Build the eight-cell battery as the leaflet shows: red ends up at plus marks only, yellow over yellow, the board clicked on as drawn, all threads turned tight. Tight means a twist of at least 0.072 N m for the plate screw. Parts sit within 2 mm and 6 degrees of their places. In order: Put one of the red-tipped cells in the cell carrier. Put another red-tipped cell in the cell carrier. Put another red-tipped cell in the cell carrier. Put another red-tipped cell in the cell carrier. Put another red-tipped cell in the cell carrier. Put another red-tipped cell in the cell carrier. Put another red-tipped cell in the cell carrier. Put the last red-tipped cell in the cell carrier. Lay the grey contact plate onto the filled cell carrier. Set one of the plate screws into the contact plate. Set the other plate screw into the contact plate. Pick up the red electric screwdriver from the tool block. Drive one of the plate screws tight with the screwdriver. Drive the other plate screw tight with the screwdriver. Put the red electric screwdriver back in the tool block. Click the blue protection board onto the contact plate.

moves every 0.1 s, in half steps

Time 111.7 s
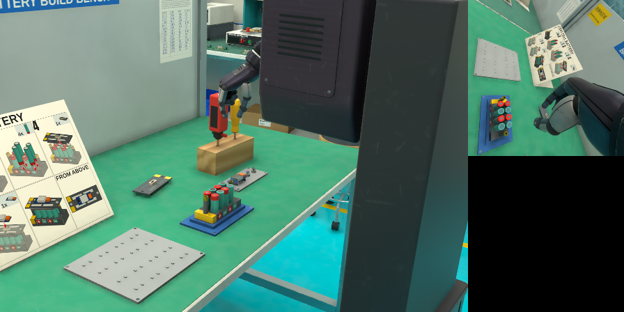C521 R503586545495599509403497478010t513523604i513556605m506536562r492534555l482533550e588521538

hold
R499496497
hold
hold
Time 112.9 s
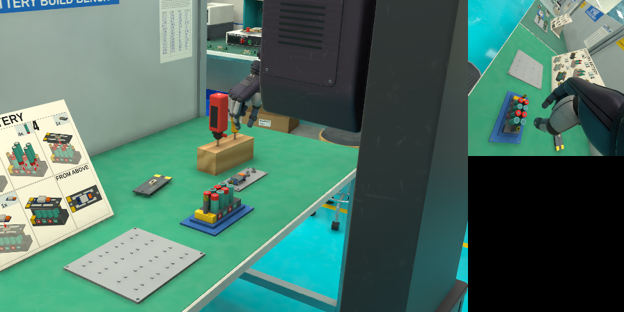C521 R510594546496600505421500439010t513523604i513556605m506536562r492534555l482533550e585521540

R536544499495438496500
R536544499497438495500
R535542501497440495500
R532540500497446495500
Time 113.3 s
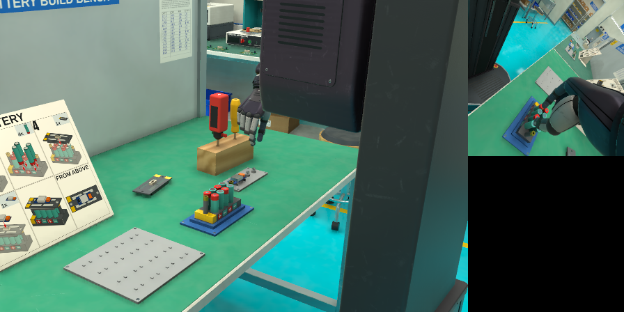C521 R517602546497600501450500413010t513523604i513556605m506536562r492534555l482533550e578525542

R528534499499452496500e463510509
R519524500501466496500e473506506
R513514500501478496500
R507506498501488498500
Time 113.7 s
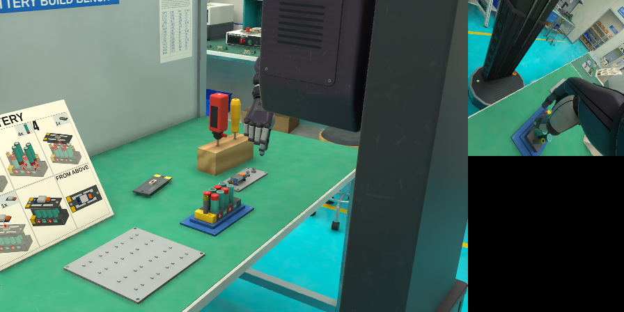C521 R522608546499600500475500403010t513523604i513556605m506536562r492534555l482533550e573528543

hold
R499498497
hold
hold
B500498503
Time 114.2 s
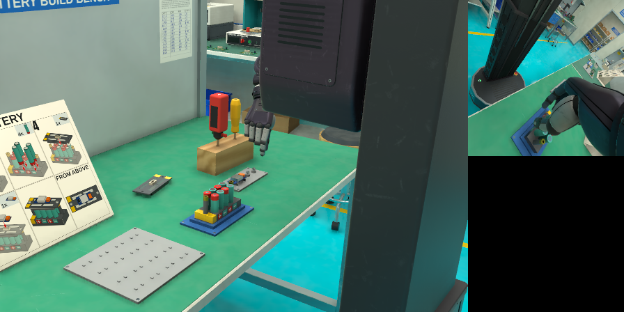C521 R522608546499600500476500403010t513523604i513556605m506536562r492534555l482533550e572528543

B500493510
B500486521
B500479532
B501472543
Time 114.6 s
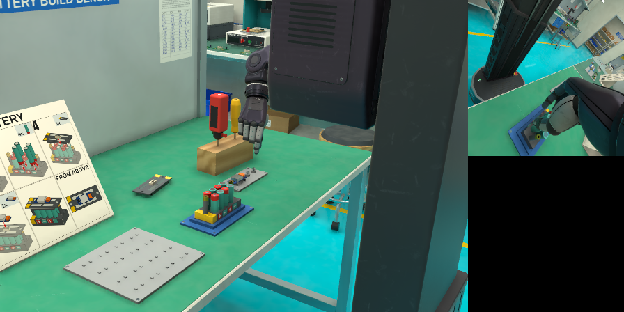C521 R517608549499600500483500401010t513523604i513556605m506536562r492534555l482533550e569528548

B502465553
B502460560
B502456567
B503452573
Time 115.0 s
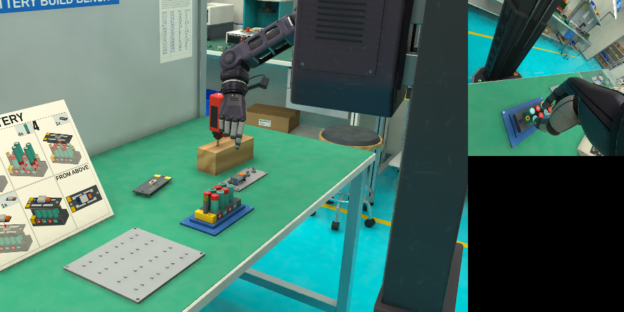C521 R504608557499600500503500400010t513523604i513556605m506536562r492534555l482533550e556528565

B503450576
B503449578
B503448579
B504449577
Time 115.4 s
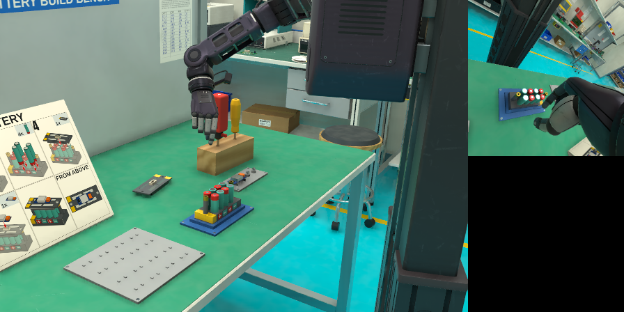C521 R487608563499600500526500403010t513523604i513556605m506536562r492534555l482533550e535528582

B503452573
B503455569
B502459563
B502464555
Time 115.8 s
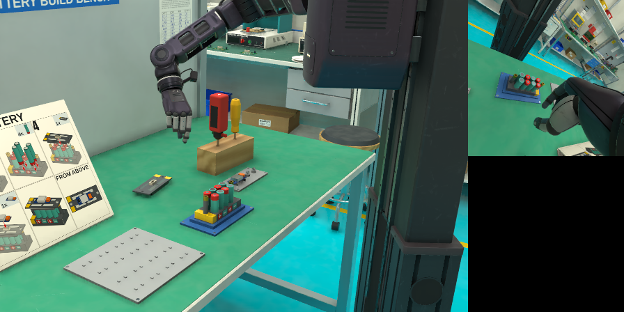C521 R472608565499600500543500410010t513523604i513556605m506536562r492534555l482533550e513528594

B501469546
B501476537
B500483526
B500491514
